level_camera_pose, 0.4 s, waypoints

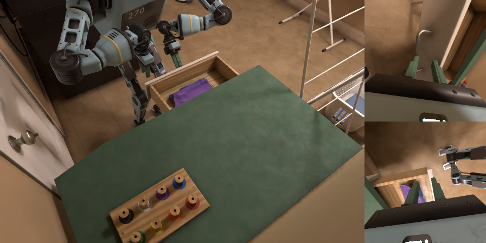R -173 786 850, 0 100 1, -56 -1 83, 31. L -19 895 1026, 36 75 -56, 40 -66 -63, 34. Base. Camera 1645, 0 81 58, 100 0 0
R457697463500600501444499583031 L495724507536575444540434437034 B500500500

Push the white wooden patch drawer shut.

R457696463 L496731511541565436535424445034
